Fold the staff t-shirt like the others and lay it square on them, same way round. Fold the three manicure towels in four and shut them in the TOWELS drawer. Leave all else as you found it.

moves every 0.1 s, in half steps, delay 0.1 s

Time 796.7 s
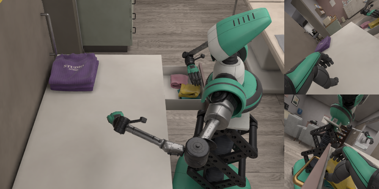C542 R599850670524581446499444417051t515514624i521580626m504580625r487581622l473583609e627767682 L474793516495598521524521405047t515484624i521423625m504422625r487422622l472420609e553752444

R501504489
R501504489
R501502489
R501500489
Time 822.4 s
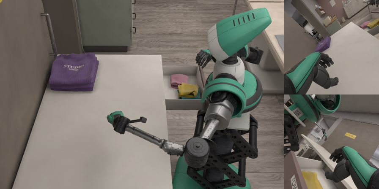C542 R603817678447567447456425450042t515518624i521575625m504575625r488576622l472578609e673779648 L474793516495598521524521405047t515484624i521423625m504422625r487422622l472420609e553752444

R564484515502514493500
R548486510501510496500
R531490507501506496500
R513496503
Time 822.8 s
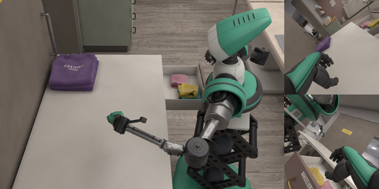C542 R617813682445570454447429455042t515518624i521575625m504575625r488576622l472578609e678776642 L474793516495598521524521405047t515484624i521423625m504422625r487422622l472420609e553752444

hold
R500500500
hold
hold
R509508496499506502500t500505500i500495500m500495500r500495500l500494500
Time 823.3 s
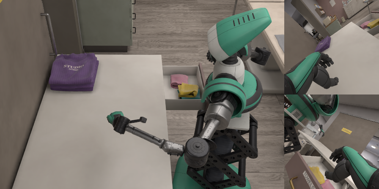C542 R619813682446571455446429455042t515518624i521575625m504575625r488576622l472578609e679775641 L474793516495598521524521405047t515484624i521423625m504422625r487422622l472420609e553752444

R518516489497512505500e500524469
R527528483495518505500t500505500i500495500m500495500r500495500l500494500e498538451
R531536477496522507500t499504500i500495500m500495500r500495500l500495500
R531540476496524507500t499504500i500495500m500495500r500495500l500495500
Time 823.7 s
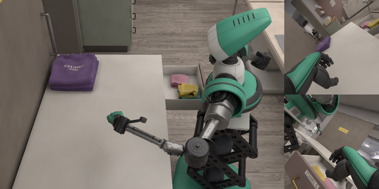C542 R623817680439568459444427462031t516523624i521570625m504570625r488570622l472571609e679779636 L474793516495598521524521405047t515484624i521423625m504422625r487422622l472420609e553752444

R525542477496524507500t500504500i500495500m500495500r500495500l500495500
R518546481496524507500t500505500i500495500m500495500r500495500l500495500
R510548483496524507500t500505500i500495500m500495500r500495500l500495500
R502550483496522507500t500505500i500495500m500495500r500495500l500495500e490522468
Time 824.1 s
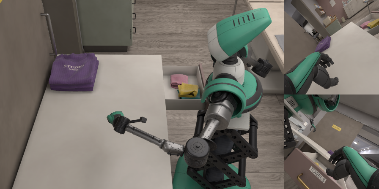C542 R628826676428563469443422475020t515529625i521563625m504563625r488564622l472565609e679785625 L474793516495598521524521405047t515484624i521423625m504422625r487422622l472420609e553752444

R496554483498520507500t500505500i500495500m500495500r500495500l500495500e492516475
R493558481500520506500t500505500i500495500m500496500r500495500e488518476
R493558479500520506500t500505500e483524473
R492554477498520507500t501508497i500496498m500498499e480526472
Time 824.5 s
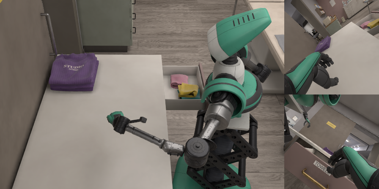C542 R627838673421558480444418486008t515535625i521557625m504557625r488558622l472559609e676789619 L474793516495598521524521405047t515484624i521423625m504422625r487422622l472420609e553752444

R490548478498520507500t500502500i500499500m500499500e480524470
R479538483499516504500
R470530487501512504500
R466520494500508502500
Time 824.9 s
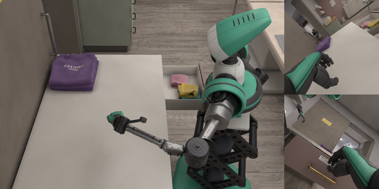C542 R623847670416554490446416494003t515538624i521556625m504556625r488557622l472559609e672794613 L474793516495598521524521405047t515484624i521423625m504422625r487422622l472420609e553752444

R469510500500506502500
R480504501
R494502500500502500500
hold
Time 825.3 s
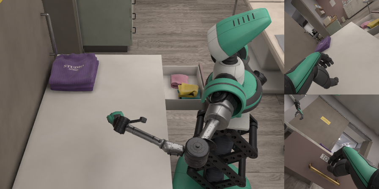C542 R618850669415553493447415496004t515537625i521556625m504556625r488557622l472559609e669797611 L474793516495598521524521405047t515484624i521423625m504422625r487422622l472420609e553752444

hold
R496498501
R490498501
R485500500
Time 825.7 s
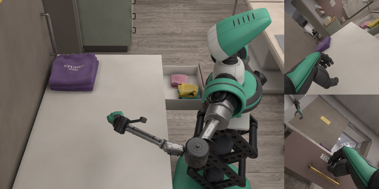C542 R617850669415553494447415496004t515537625i521556625m504556625r488557622l472559609e669797610 L474793516495598521524521405047t515484624i521423625m504422625r487422622l472420609e553752444

R485500500
R486500502
R486500502
R485500500
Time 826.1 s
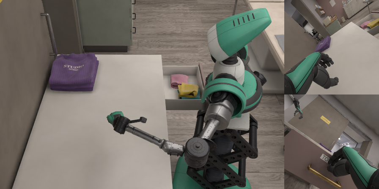C542 R614850670415553494447415496004t515537625i521556625m504556625r488557622l472559609e668798610 L474793516495598521524521405047t515484624i521423625m504422625r487422622l472420609e553752444

R485498500
R482500501i500501500
R475502500m499504502
R471502499m499505502
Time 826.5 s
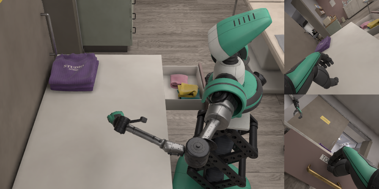C542 R612849670415552494448415496001t515537625i521554625m505553624r488557622l472559609e668798609 L474792516495598521524521405047t515484624i521423625m504422625r487422622l472420609e553752444

R467502500i500503501m499506503
R463502501m499507503e497502503
R459502502i500503501
R457502503m499507503
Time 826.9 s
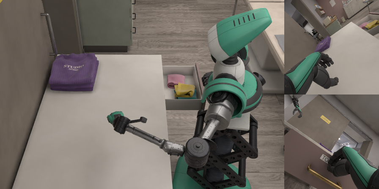C542 R606849669415552494448415496002t515537625i521555625m504554624r488557622l472559609e666799609 L474792515495598521524521405047t515484624i521423625m504422625r487422622l472420609e553752444

R455502503i500503501m499508503
R455500501
R453500502
R453500502m500508502
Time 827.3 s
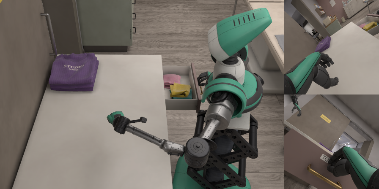C542 R599850669415553494448415496003t515537625i521556625m504555625r488557622l472559609e665800609 L474793516495598521524521405047t515484624i521423625m504422625r487422622l472420609e553752444

R455500503
R455500503
R453500502
R453500502m499508503
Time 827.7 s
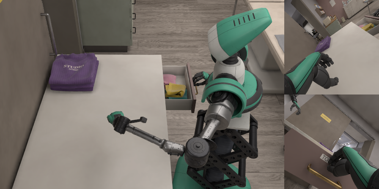C542 R591850670415553494448415496004t515537625i521556625m504555624r488557622l472559609e662802609 L474793516495598521524521405047t515484624i521423625m504422625r487422622l472420609e553752444

R455498501m499508503
R455498501e491506506
R453500502
R453500502m499509503
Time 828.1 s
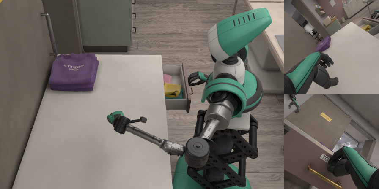C542 R583850669415553494448415496004t515537625i521556626m504556625r488557622l472559609e659804609 L474793516495598521524521405047t515484624i521423625m504422625r487422622l472420609e553752444

R455498503
R455498503
R453498502m499508504
R453498502i501501500
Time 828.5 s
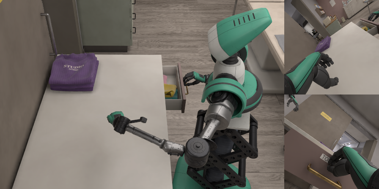C542 R575850670415553494448415496004t515537625i521557626m504556625r488557622l472559609e657806610 L474793516495598521524521405047t515484624i521423625m504422625r487422622l472420609e553752444

R455498501
R455500501m499508503
R453500502
R453500504e487508514
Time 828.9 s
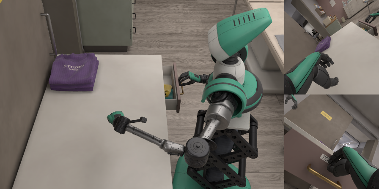C542 R566850670415552494448415496004t515537625i522557626m504556626r488557622l472559609e653808610 L474793516495598521524521405047t515484624i521423625m504422625r487422622l472420609e553752444

R455500503
R459500502i499500500m499509502
R461500502e492504517
R464500503i499499500e497502521
